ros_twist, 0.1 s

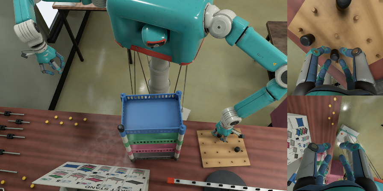R 403 -331 415, 0 15 -99, -95 32 4, 35, tips 0 -24 123, 24 0 123, 0 24 123, -24 0 123. L 231 451 35, 0 0 -100, 86 51 0, 34, tips 0 24 123, 24 0 123, 0 -24 123, -24 0 123. Base. Camera 788 326 1168, -46 -27 -85, -42 91 -6

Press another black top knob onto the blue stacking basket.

right_twist: {linear: {x: 0.000, y: 0.000, z: 0.000}, angular: {x: 0.00, y: 0.00, z: 0.00}}
right_gripper: {position: 0.034}
right_thumb: {thumb_x: 0.000, thumb_y: 0.000, thumb_z: 0.000}
right_index: {index_x: 0.000, index_y: 0.000, index_z: 0.000}
right_middle: {middle_x: 0.000, middle_y: 0.000, middle_z: 0.000}
right_ring: {ring_x: 0.000, ring_y: 0.000, ring_z: 0.000}
left_twist: {linear: {x: 0.005, y: -0.004, z: -0.005}, angular: {x: 0.00, y: 0.00, z: 0.00}}
left_gripper: {position: 0.035}
left_thumb: {thumb_x: 0.000, thumb_y: 0.000, thumb_z: 0.000}
left_index: {index_x: 0.000, index_y: 0.000, index_z: 0.000}
left_middle: {middle_x: 0.000, middle_y: 0.000, middle_z: 0.000}
left_ring: {ring_x: 0.000, ring_y: 0.000, ring_z: 0.000}
cmd_vel: {linear: {x: 0.000, y: 0.000}, angular: {z: 0.00}}
